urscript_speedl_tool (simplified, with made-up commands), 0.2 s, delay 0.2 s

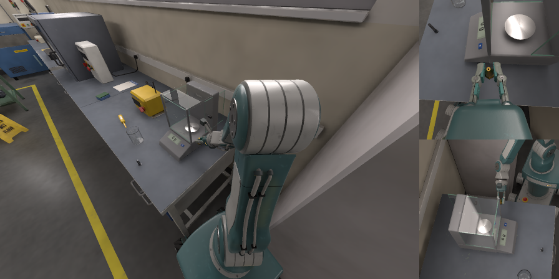R -53 513 490, -64 57 51, 62 -1 78, 14. Camera 664, 0 72 69, 100 0 0

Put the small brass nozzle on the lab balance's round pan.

speedl(in_tool([0.039, 0.073, 0.010, -0.40, 0.02, 0.24]), a=5)
rq_move(255)
